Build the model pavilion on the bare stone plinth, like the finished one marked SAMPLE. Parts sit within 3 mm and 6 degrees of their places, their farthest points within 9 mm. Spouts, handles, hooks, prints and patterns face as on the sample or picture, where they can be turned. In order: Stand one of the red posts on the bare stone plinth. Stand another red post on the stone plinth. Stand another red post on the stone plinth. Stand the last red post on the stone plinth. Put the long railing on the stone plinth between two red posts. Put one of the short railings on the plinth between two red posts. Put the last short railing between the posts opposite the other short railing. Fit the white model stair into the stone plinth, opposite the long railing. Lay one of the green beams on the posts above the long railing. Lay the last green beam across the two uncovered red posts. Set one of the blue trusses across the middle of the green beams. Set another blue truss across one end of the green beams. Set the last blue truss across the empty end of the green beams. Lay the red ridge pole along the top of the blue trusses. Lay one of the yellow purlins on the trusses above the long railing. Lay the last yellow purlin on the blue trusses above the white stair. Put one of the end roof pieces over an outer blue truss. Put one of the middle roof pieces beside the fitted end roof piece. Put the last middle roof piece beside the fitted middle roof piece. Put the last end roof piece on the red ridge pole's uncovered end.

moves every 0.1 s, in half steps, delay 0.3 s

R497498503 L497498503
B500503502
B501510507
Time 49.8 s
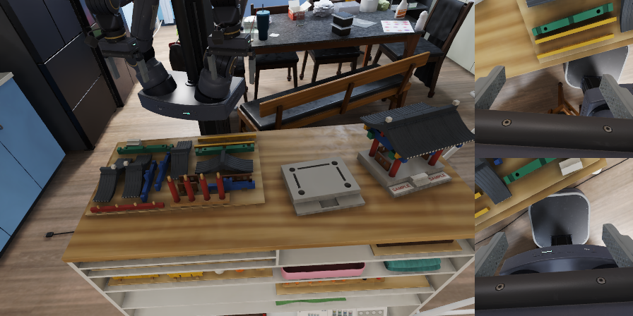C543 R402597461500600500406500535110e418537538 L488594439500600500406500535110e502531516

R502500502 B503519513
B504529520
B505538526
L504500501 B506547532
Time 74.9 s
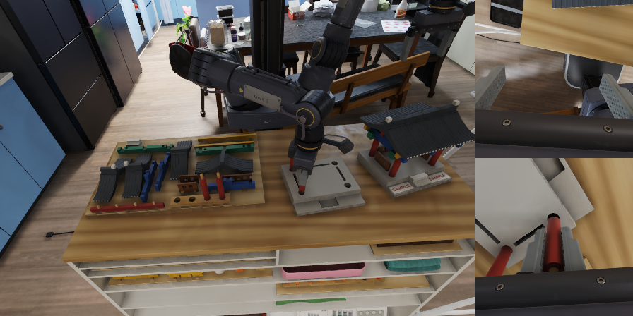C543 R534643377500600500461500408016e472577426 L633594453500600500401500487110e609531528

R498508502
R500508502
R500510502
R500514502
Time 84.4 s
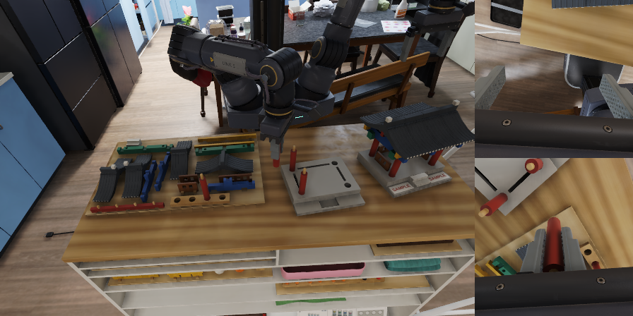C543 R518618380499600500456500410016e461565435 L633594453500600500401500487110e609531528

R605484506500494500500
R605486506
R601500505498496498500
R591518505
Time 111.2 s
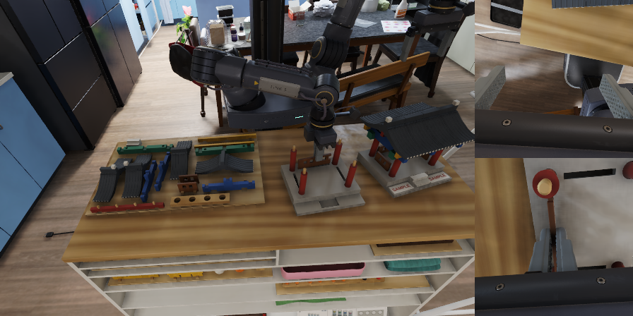C543 R550647404505600500514499401005e473575426 L633594453500600500401500487110e609531527

R496504501
R498506502500500502500
R498506502499500504500
R500508502499500506500
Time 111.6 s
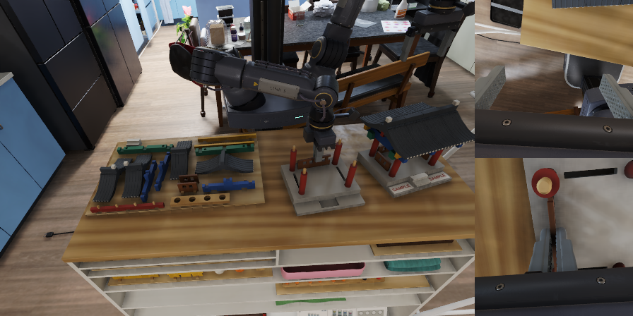C543 R550648404505600500514499401005e473576426 L633594453500600500401500487110e609531528

R500508502499500506500
R500504502499500504500
hold
hold
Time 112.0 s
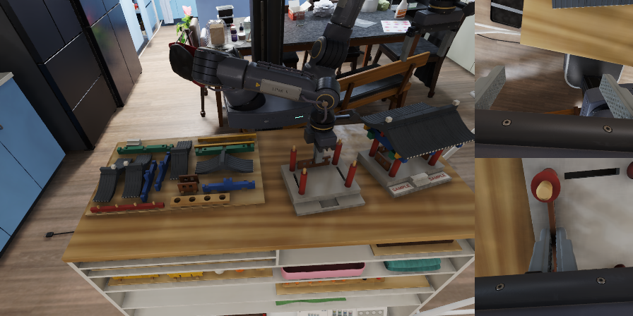C543 R550650404502600499514499401005e475576426 L633594453500600500401500487110e609531527

hold
R498500502500500500510
hold
hold
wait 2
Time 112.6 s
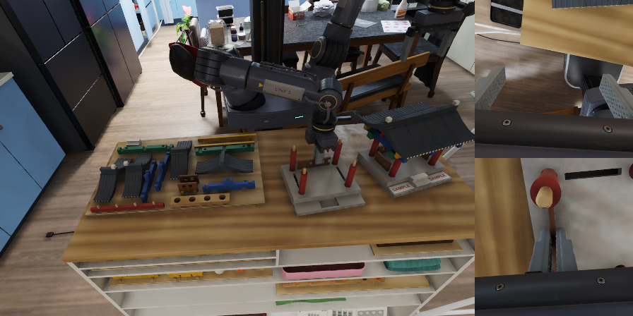C543 R550650404500600499514499401005e476576426 L633594453500600500401500487110e609531527

hold
hold
hold
hold
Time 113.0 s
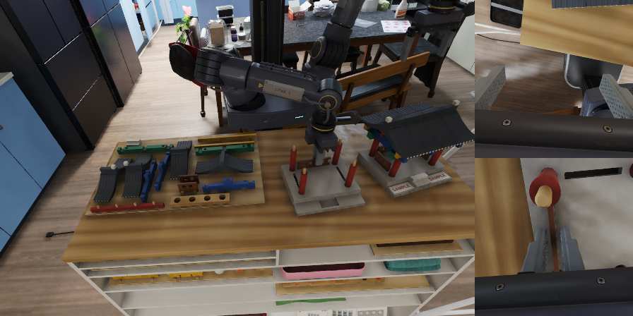C543 R550650404500600499514499401015e476576426 L633594453500600500401500487110e609531527

hold
hold
hold
R500484502
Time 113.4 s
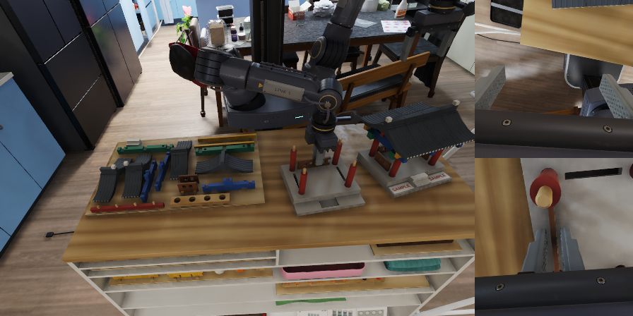C543 R550650404500600499514499401015e476576426 L633594453500600500401500487110e609531528

R500464502
R498436502e498478510
R496414501500500500507e495470515
R484404501e487462522
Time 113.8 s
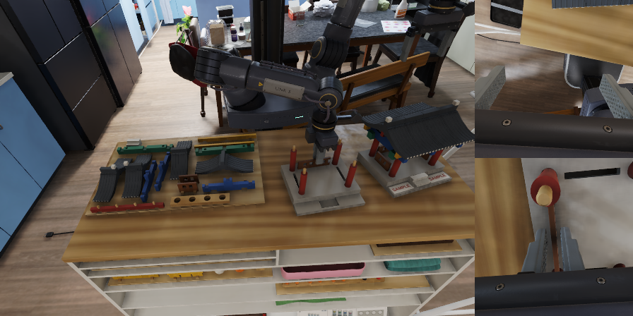C543 R550648404500600499514499401015e476576426 L633594453500600500401500487110e609531528

R465408501e472460525
R433440498e446470525
R407472495500502500500e425480527
R393502494e414490529
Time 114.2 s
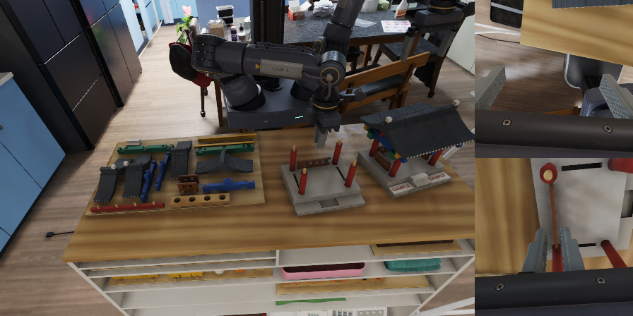C543 R548630404501600499514499401019e474569429 L633594453500600500401500487110e609531528

R391516495500504500500e413494533
R389524495e417496536
R389524493500504500500e422498539
R391522493500504500500e430498542
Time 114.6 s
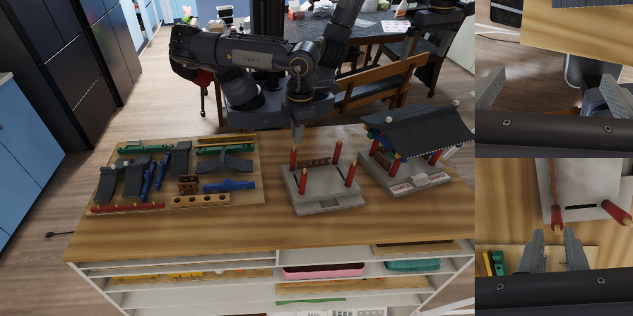C543 R529626402501600499512499401022e460564435 L633594453500600500401500487110e609531527

R391522495502506502500e433498545
R393522496e441500545
R391522495500504500500e443502547
R391522493500504500500e447504548
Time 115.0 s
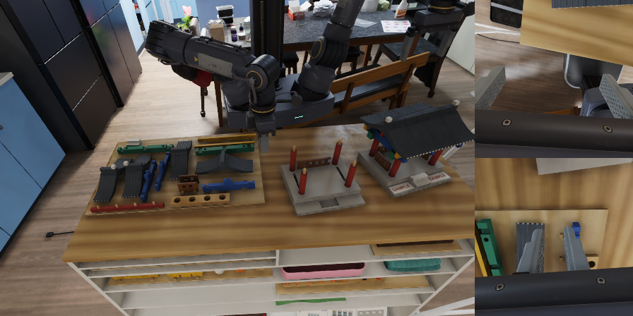C543 R505631401501600499509499400022e442563444 L633594453500600500401500487110e609531527

R393522494500504500500e454504543
R391522493500504502500e458506542
R391520495500506502500e463508541
R393522496e465512538
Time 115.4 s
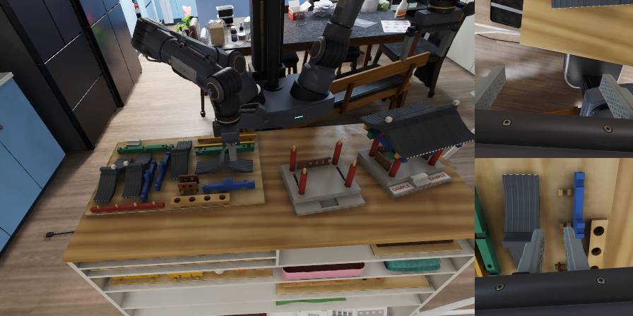C543 R482636399501600500506500400022e430563455 L633594453500600500401500487110e609531527

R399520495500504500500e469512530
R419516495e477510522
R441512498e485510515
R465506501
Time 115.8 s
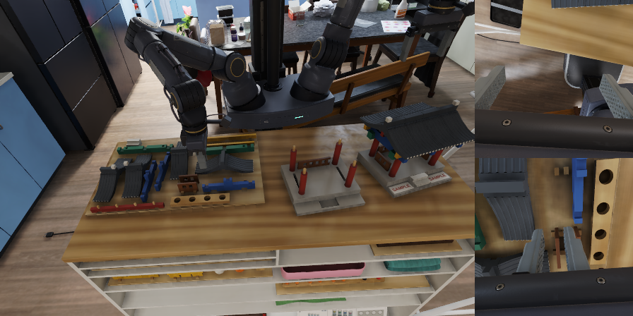C543 R459641398500600500503500400022e422565464 L633594453500600500401500487110e609531527

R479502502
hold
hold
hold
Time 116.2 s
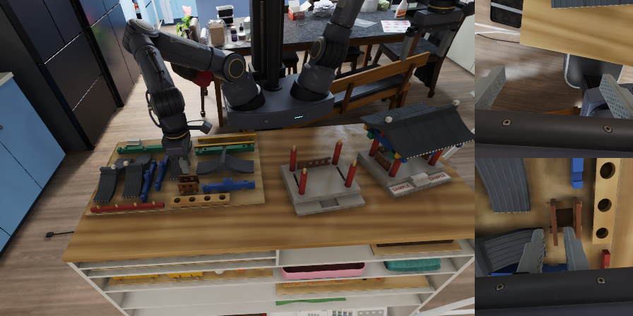C543 R448643397500600500502500400022e418567468 L632594453500600500401500487110e609531527

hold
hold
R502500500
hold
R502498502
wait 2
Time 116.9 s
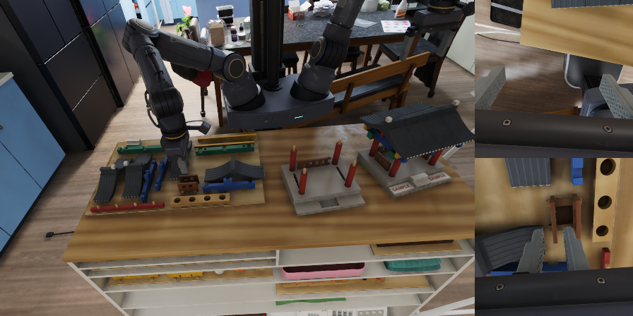C543 R447644397500600500502500400022e418567468 L633594453500600500401500487110e609531527

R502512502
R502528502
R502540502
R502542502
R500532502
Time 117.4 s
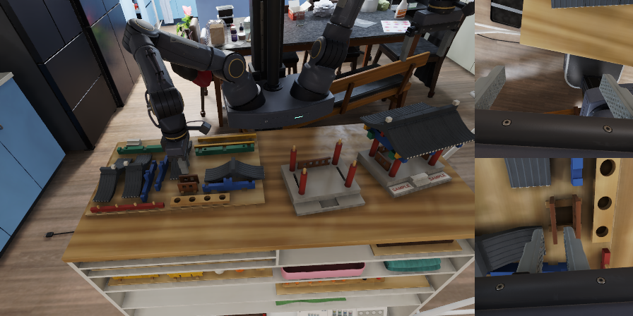C543 R447645397500600500502500400022e418567468 L633594453500600500401500487110e609531527

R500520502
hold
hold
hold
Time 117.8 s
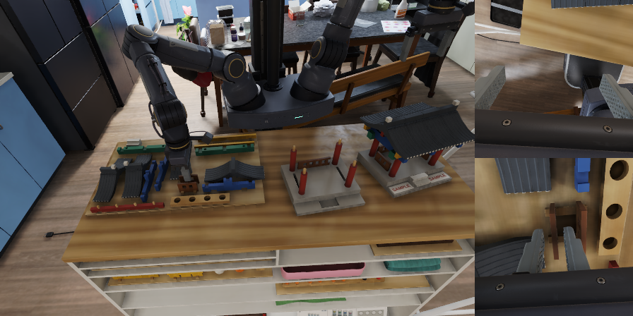C543 R447653397500600500502500400022e416571465 L632594453500600500401500487110e609531527

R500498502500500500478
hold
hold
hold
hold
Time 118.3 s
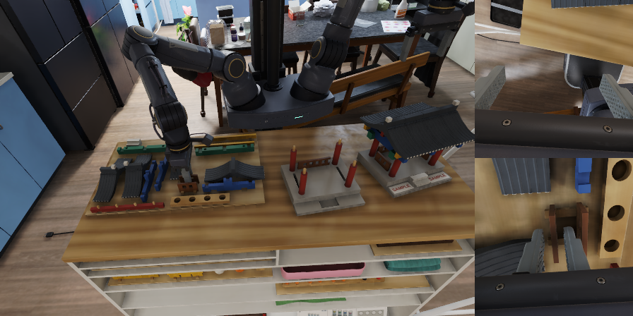C543 R447654397500600500502500400022e416571465 L633594453500600500401500487110e609531527

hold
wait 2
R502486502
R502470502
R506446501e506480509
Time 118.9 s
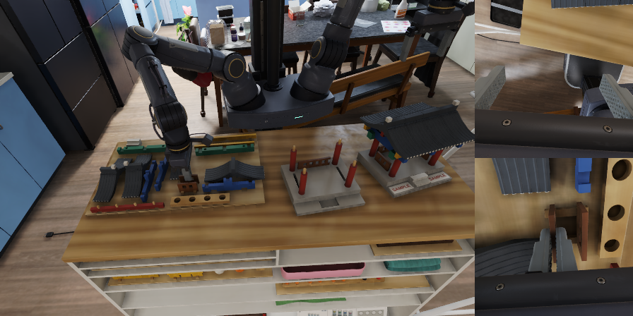C543 R447654397500600500502500400005e416571465 L633594453500600500401500487110e609531527

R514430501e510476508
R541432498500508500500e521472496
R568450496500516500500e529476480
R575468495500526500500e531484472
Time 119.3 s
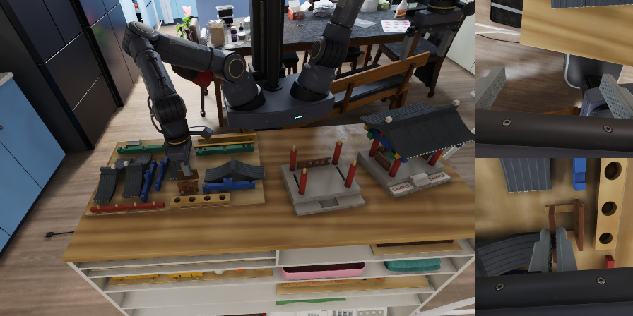C543 R448646397500600500502500400005e417569467 L632594453500600500401500487110e609531527

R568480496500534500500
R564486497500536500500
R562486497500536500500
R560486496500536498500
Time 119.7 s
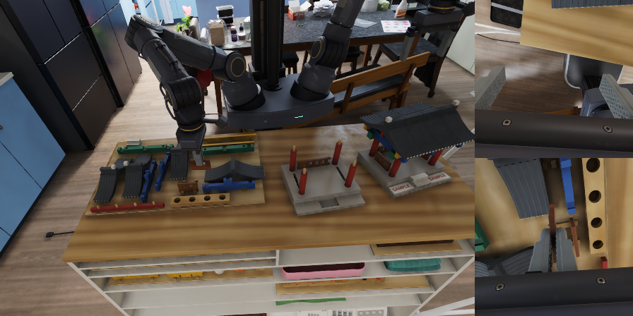C543 R461637396500600500488500401005e423564464 L633594453500600500401500487110e609531527

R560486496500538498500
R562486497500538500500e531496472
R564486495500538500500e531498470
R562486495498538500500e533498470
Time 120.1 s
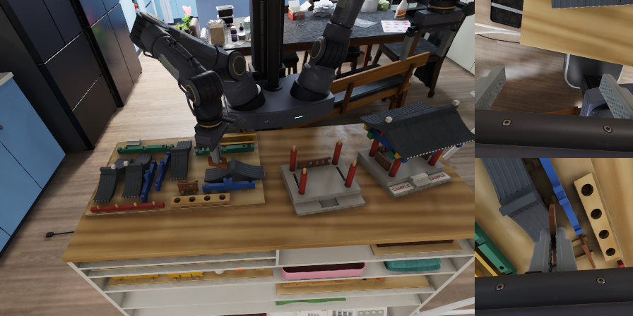C543 R475634395500600500461500408005e429561458 L633594453500600500401500487110e609531527

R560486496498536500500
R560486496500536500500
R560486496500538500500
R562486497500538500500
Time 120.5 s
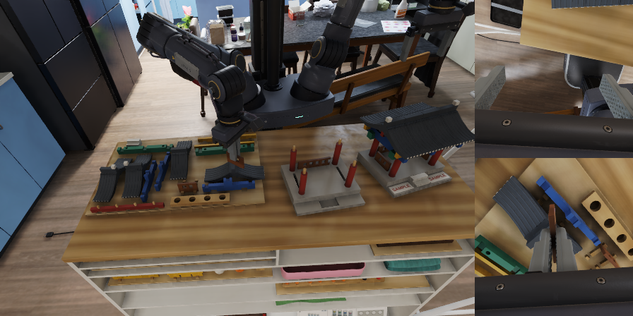C543 R488631393500600500437500422005e436560452 L633594453500600500401500487110e609531527

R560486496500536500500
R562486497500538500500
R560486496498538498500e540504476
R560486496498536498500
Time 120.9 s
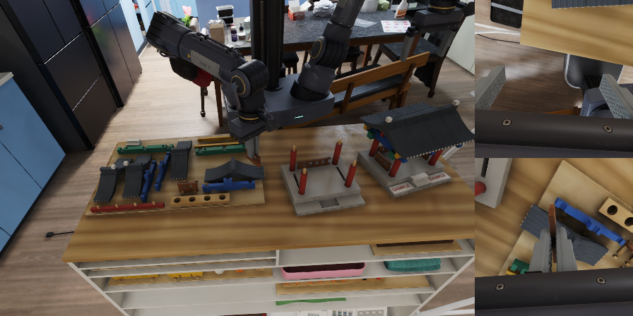C543 R503628392499600500417500445005e447558445 L633594453500600500401500487110e609531527

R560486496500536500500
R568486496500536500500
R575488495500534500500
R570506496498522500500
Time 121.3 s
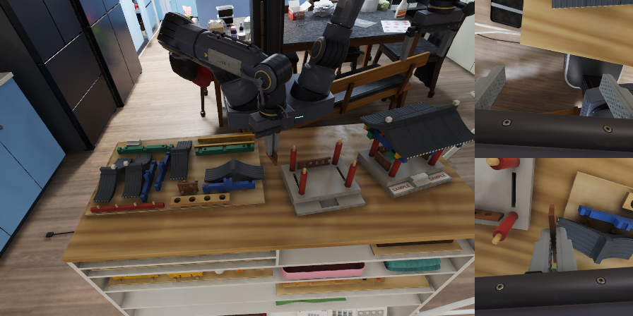C543 R516626391500600500405500470005e456559441 L633594453500600500401500487110e609531527

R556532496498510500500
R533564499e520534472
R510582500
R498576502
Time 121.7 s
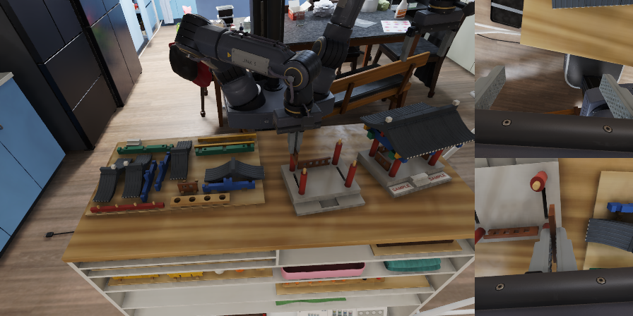C543 R529626390499600500401500486005e466559437 L633594453500600500401500487110e609531528

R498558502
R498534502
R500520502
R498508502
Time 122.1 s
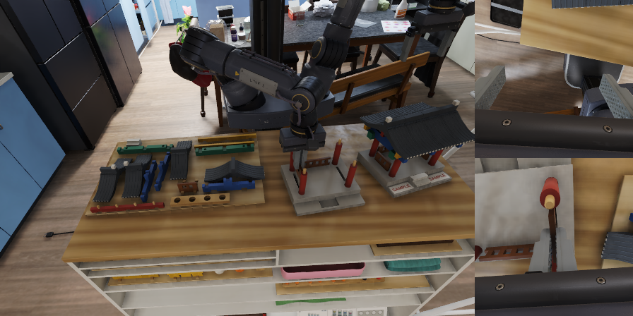C543 R532643389500600500401500487005e468567432 L633594453500600500401500487110e609531528

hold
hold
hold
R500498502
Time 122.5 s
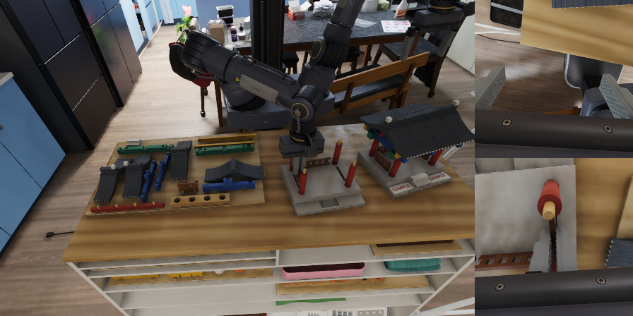C543 R532646389500600500401500487005e469568431 L633594453500600500401500487110e609531528

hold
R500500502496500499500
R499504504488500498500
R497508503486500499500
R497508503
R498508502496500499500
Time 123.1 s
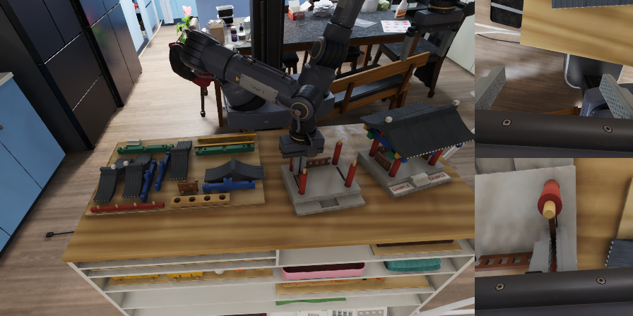C543 R532646389500600498401500487005e468567431 L633594453500600500401500487110e609531528

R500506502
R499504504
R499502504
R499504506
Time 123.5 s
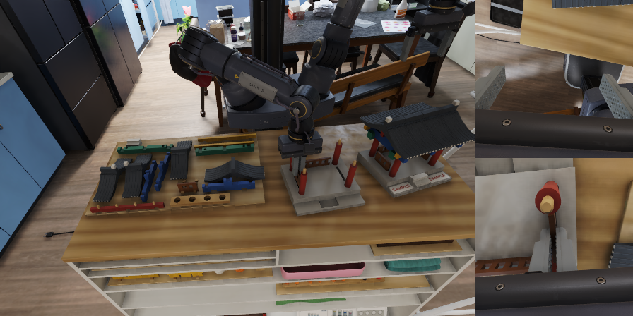C543 R532648389501600492401500487005e467566432 L633594453500600500401500487110e609531528

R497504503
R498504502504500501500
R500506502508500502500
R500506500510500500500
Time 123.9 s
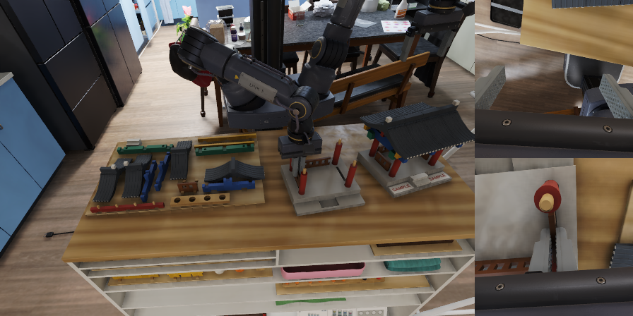C543 R532649390501600492401500487005e467566432 L633594453500600500401500487110e609531527

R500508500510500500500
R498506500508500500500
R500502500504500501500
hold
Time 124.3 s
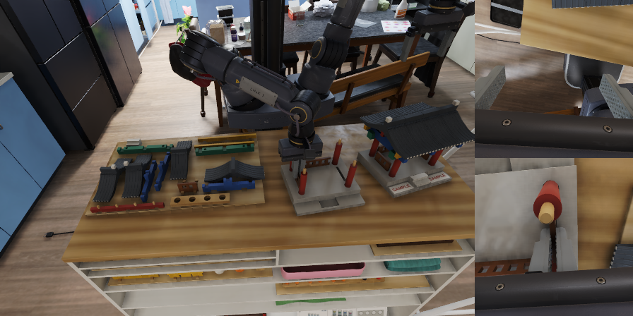C543 R532650389500600497401500487005e468568431 L633594453500600500401500487110e609531528

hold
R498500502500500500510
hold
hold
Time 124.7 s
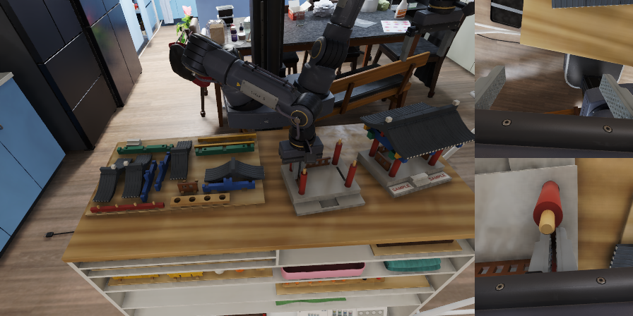C543 R532651389500600500401500487005e469569430 L633594453500600500401500487110e609531528

hold
hold
R500498502
hold
hold
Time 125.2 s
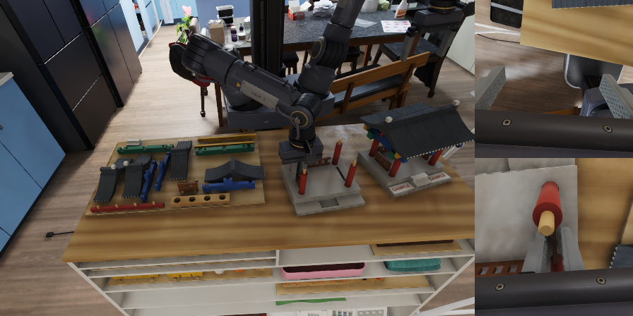C543 R532651389499600500401500487015e469570430 L633594453500600500401500487110e609531528

hold
hold
hold
R496498501
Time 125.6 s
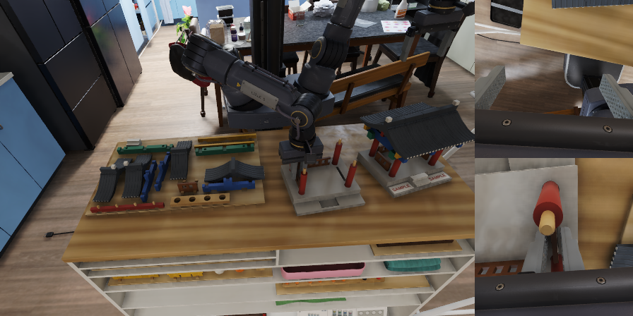C543 R532651389500600500401500487015e469569430 L633594453500600500401500487110e609531528

Re495506497
hold
hold
hold
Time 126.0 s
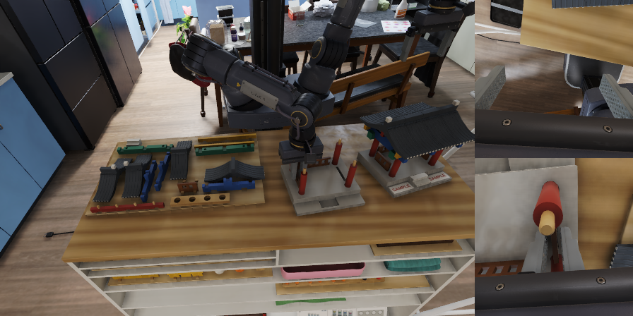C543 R532651389500600500401500487015e469569430 L633594453500600500401500487110e609531528

hold
hold
hold
hold
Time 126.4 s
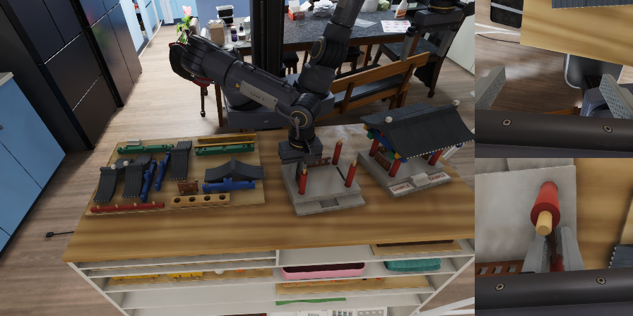C543 R532651389500600500401500487015e468570429 L633594453500600500401500487110e609531528

hold
R500486502
R498472502
R496466501
R487470501500500500507
R461478502500496500500
R434482502500492500500
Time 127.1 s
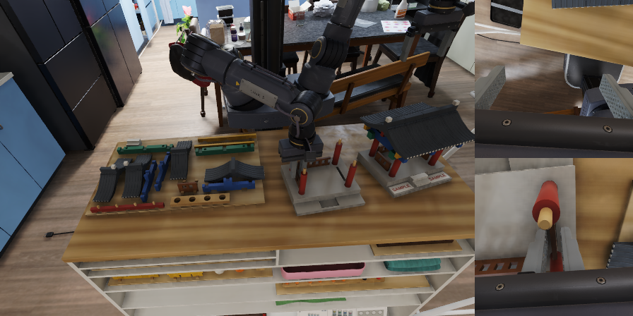C543 R532648389500600500401500487015e468569430 L633594453500600500401500487110e609531528

R422490502500482500500e440492522
R424496500500470500500
R428500501500464500500
R436500501500462500500
